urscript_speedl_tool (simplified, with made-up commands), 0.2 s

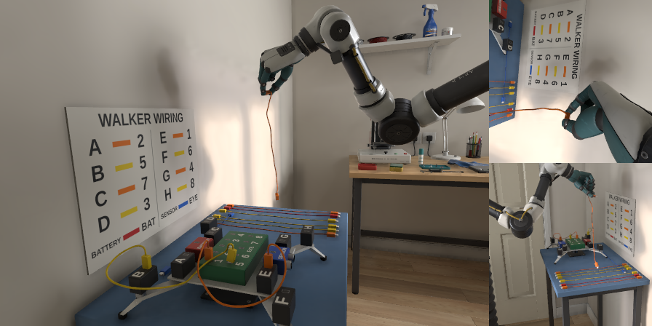R 65 -64 816, -29 71 64, -92 -1 -40, 0, tips 15 35 124, 16 56 125, 7 45 63, -10 43 56, -22 41 51. Base. Camera 324, -1 16 99, 100 4 0

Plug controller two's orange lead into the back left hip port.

speedl(in_tool([0.049, -0.065, 0.132, 0.00, -0.05, -0.02]), a=5)
rq_move(255)
set_thumb([0.000, 0.000, 0.000])
set_index([0.000, 0.000, 0.000])
set_middle([0.000, 0.000, 0.000])
set_ring([0.000, 0.000, 0.000])
set_little([0.000, 0.000, 0.000])
set_base([0.000, 0.000, 0.00])
